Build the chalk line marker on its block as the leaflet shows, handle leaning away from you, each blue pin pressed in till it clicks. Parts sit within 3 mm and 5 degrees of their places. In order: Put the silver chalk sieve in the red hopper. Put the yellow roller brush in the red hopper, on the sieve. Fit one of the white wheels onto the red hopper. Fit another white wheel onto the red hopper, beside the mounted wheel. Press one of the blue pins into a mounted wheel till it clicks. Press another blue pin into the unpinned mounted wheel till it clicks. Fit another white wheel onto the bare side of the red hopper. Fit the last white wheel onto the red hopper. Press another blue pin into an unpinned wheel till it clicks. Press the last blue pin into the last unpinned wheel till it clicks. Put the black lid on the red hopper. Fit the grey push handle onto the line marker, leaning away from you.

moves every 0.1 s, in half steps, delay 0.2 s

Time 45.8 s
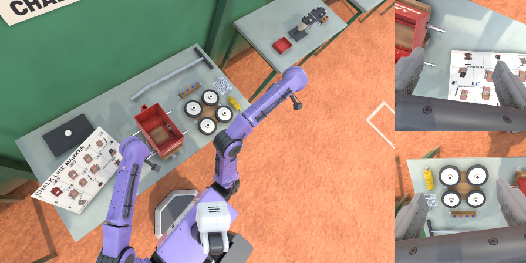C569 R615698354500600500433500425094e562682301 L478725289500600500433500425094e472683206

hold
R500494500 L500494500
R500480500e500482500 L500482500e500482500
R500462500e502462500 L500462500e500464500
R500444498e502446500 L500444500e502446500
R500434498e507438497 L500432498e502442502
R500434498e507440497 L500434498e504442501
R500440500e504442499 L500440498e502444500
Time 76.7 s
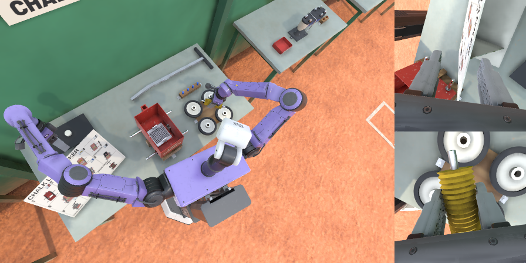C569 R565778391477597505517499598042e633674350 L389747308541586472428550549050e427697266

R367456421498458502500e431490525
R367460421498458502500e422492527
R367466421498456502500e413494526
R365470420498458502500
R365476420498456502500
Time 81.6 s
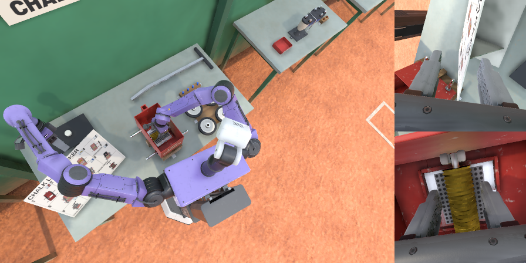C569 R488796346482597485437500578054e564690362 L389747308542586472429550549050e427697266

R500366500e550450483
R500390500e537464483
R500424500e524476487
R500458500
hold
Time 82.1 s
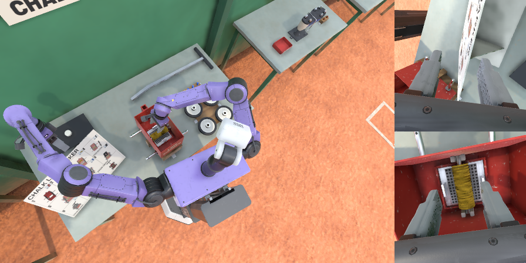C569 R488768346481597485437500578054e574678358 L389747308542586472429550549050e427697266

hold
hold
B500500501
B497500510
B492500526
L499500496 B486499546
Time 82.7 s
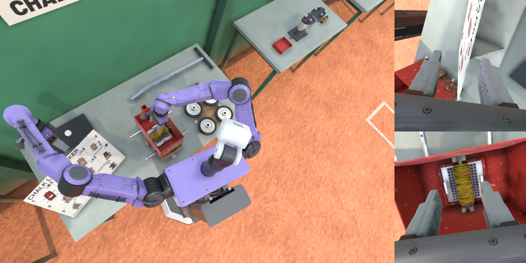C569 R488763346482597485437500578054e576677357 L389747308542586472428550549050e427697266

R499498492 L500500490 B481499560
L500500488 B479499568
R499498494500498500500 B479499567
B481499561
B485499548
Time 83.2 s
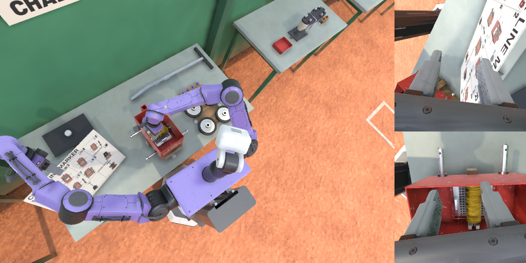C569 R481763329484597482426500567054e565677353 L388747275546586478422550537050e433697240

B491500530
R501500504
R501502506 L498500509
R501502508498502500500
hold
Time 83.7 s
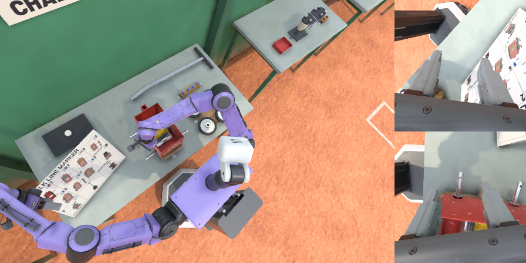C569 R476763311487597480417500555054e556677349 L393747245548587486417550525050e442697217

hold
hold
hold
hold
hold
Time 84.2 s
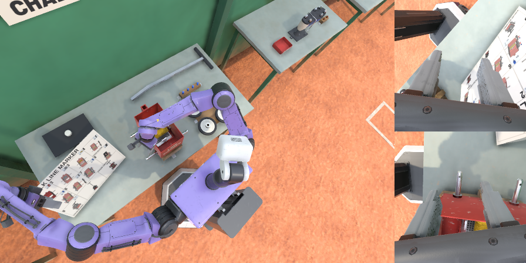C569 R477763312487597479417501556054e557677349 L392747246548586485417550525050e441697218

hold
hold
R510498510498502500500 L510498508502502502505
R521498527498504502500 L522498522503504504500e510484488
R543496555495508505500 L545498546505508507500e517478472
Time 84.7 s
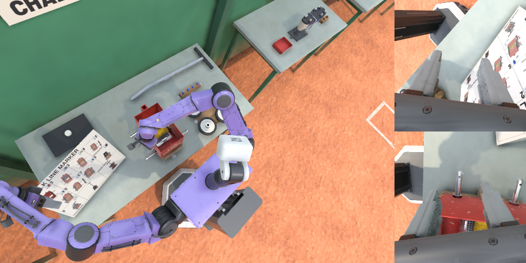C569 R477763312487597479417501556054e557677349 L392747246548586485417550525050e441697218

R564496580493512505500 L567496567510512508500
R582498601489516508500 L587496585512516512500
R590504611489518508500e620504567 L599494595514516512500e516494456
R593510615489520508500e628510563 L602496601515518514500e512498465
R593516617489520508500e628520555 L605494602517518513500e508500476
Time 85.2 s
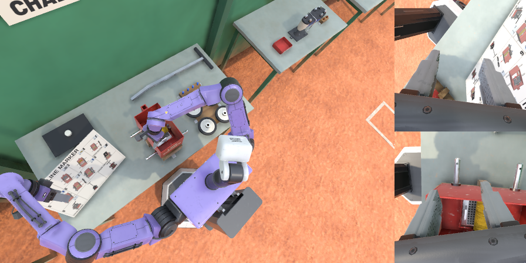C569 R485763323483596477421500561054e568676357 L401747255544589486417546532055e444694213

R593522615489520508500e630530551 L603494603519518513500e506496491
R593528615490520510500 L605494604518518511500e504492501
R593534615492520510500 L605494604518518511500
R591538615492520510500 L605496604518518509500
R591544615492520510500 L605496604518518509500
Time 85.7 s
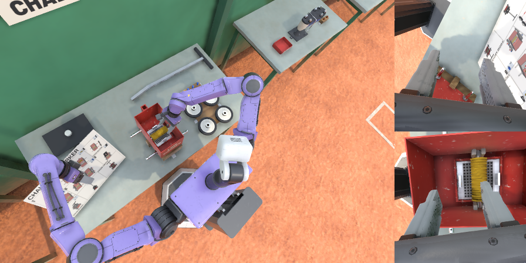C569 R503766346473592472430501571054e594680369 L421746275534594491418534547055e446693208

R589548614492518510500e615572515 L605496604520518508500
R588554612492518510500e607574506 L605496604520518508500
R586560612494520509500 L605494604520518508500
R583568608494520509500 L605496604520518507500e505478560
R581576607494520509500 L605494606520518507500e509478568
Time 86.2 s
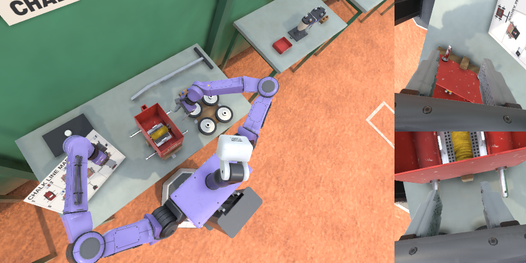C569 R521774368462588471440500580054e619694374 L442745296526597499423522560055e447688215

R578584603494520511500 L607496606520518507500e509478571
R575592598494520511500 L607494606521518504500e520470576
R570596591494520511500 L603494603521518504500
R564596580496518509500 L595494594519516503500
R548582562497514507500 L575496575515512503500
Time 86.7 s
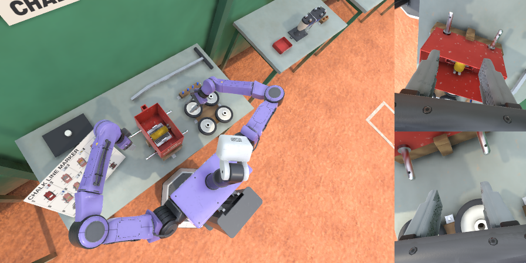C569 R536789389451583472451500587054e635711373 L463744316521597508431509572055e449683228

R534560542499510504500 L555498555511508502500
R519534525 L530498531508504500500
R508516511500504502500
hold
L500500500
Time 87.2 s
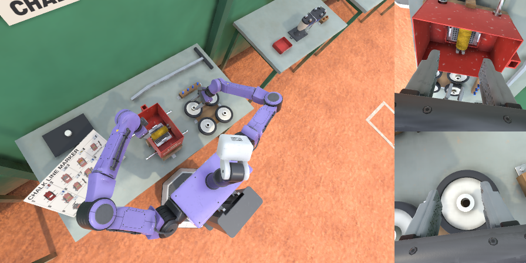C569 R546804401444579475459500591054e639724372 L477743331520597515437501578055e454679240

hold
hold
R498512500
R496528501
R496550501
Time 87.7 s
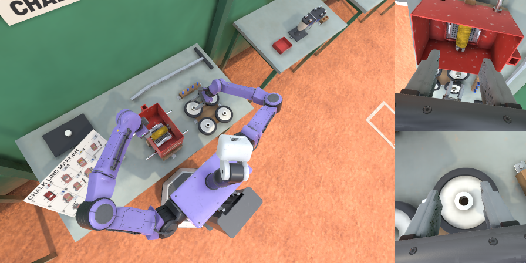C569 R546804401444579475460500592054e640725372 L478743331520597517437500578055e454679240

R496566499
R496562499
R498550498
R500528500
R502514500500500500500
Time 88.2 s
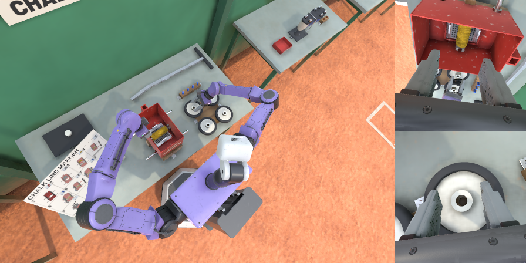C569 R546813401444579475460500592054e634723375 L478743331520597517437500578055e454679240

hold
hold
hold
R500498500500500500460
R500498498500500500460
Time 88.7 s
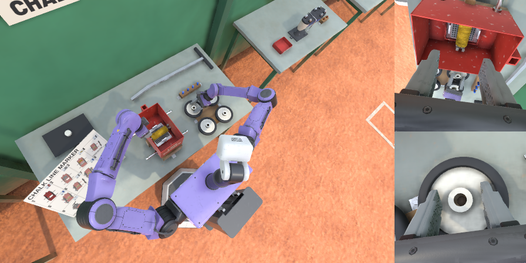C569 R546817401444579475460500592054e632723377 L478743331520597517437500578055e454679240

R500498498500500500466
hold
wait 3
R500490500
R500476500
R500454500
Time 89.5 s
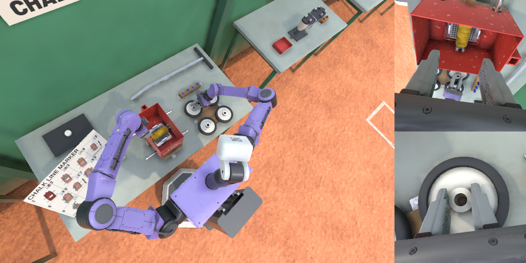C569 R546817401444579475460500592030e632723377 L478743331520597517437500578055e454679240

R500434500502502498500e534498475
R498422498501508496500e536490473
R493420495502514491500
R491430494504526487500
R490440492505534481500
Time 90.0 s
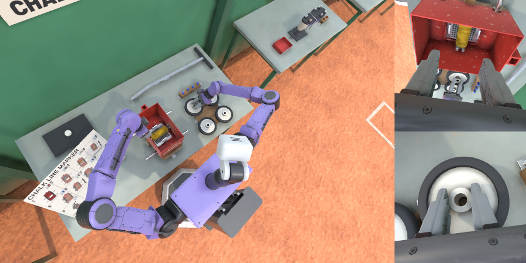C569 R546808401444579476461500592030e637723374 L478743331520597516437500578055e454679240

R488448490506542478500
R488450488506544477500
R485452485503546475500
R485454483501546475500
R484456481499546476500
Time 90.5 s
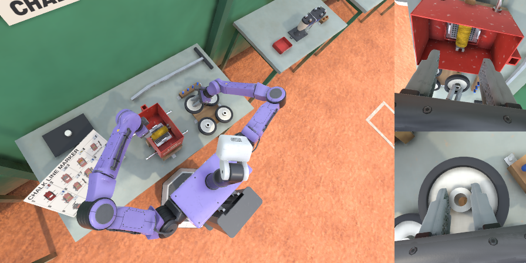C569 R543796400451586491482500598030e635707371 L478743331520597516437500578055e454679240

R484456481499546476500
R484456479498546476500
R485456476496546476500
R483456475494546477500
R483456475492546477500
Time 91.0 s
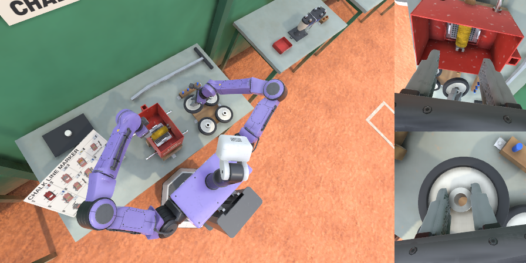C569 R541787396466594505514500599030e621685366 L478743331520597516437500578055e454679240

R481458475491546475500
R481458473490544478500
R480460471488544478500
R480460469486546480500
R480460467486546480500
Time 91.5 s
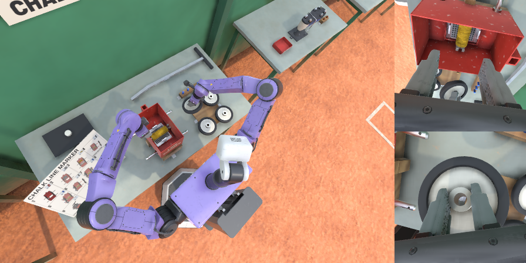C569 R537779391484598508544500590029e607674360 L478743331520597516437500578055e454679240

R477462466484546481500
R477462464482544481500
R475462464482544481500
R475462464481546483500
R473464462481546485500
